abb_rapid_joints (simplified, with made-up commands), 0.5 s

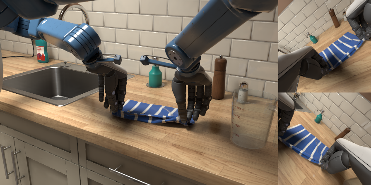R joints -44 105 16 127 43 -33 60, 587 -403 955, 1 0 -100, 97 25 1, 0, tips 16 56 177, 28 73 179, 5 74 180, -18 70 173, -39 72 155. L joints 74 4 -97 115 37 -107 114, 524 -175 954, 2 0 -100, -99 -12 -2, 0, tips 23 -62 177, 32 -76 180, 6 -72 179, -18 -70 173, -39 -73 155. Torso joints 451. Camera -228 -779 1347, 78 52 -33, 56 -83 0
T_ROB_R: MoveAbsJ [-43.8,105.0,15.9,127.2,42.9,-33.2,60.1], v10, fine, tool0;
T_ROB_R: g_MoveTo 0.0;
T_ROB_R: Set_thumb [16.3,56.4,176.8];
T_ROB_R: Set_index [27.8,72.7,178.7];
T_ROB_R: Set_middle [4.5,73.5,179.7];
T_ROB_R: Set_ring [-18.0,70.1,172.7];
T_ROB_R: Set_little [-39.5,72.4,155.3];
T_ROB_L: MoveAbsJ [73.6,3.7,-96.8,114.6,37.1,-106.7,113.6], v10, fine, tool0;
T_ROB_L: g_MoveTo 0.0;
T_ROB_L: Set_thumb [22.5,-61.7,176.6];
T_ROB_L: Set_index [32.2,-76.4,179.9];
T_ROB_L: Set_middle [6.5,-71.9,178.5];
T_ROB_L: Set_ring [-17.5,-69.7,172.8];
T_ROB_L: Set_little [-39.4,-73.0,155.2];
Set_torso [450.6];

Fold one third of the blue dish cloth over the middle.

T_ROB_R: MoveAbsJ [-43.1,103.6,14.9,127.8,42.3,-33.7,59.3], v20, fine, tool0;
T_ROB_R: Set_thumb [22.0,53.4,174.8];
T_ROB_R: Set_index [30.2,83.8,179.7];
T_ROB_R: Set_middle [5.5,85.6,177.7];
T_ROB_R: Set_ring [-18.0,87.2,173.7];
T_ROB_R: Set_little [-40.4,88.6,156.3];
T_ROB_L: MoveAbsJ [73.2,3.3,-97.1,115.0,36.8,-107.3,114.2], v10, fine, tool0;
T_ROB_L: Set_thumb [21.8,-53.7,174.6];
T_ROB_L: Set_index [29.6,-83.4,178.7];
T_ROB_L: Set_middle [5.1,-85.9,178.6];
T_ROB_L: Set_ring [-18.5,-88.8,173.8];
T_ROB_L: Set_little [-40.4,-92.2,156.2];
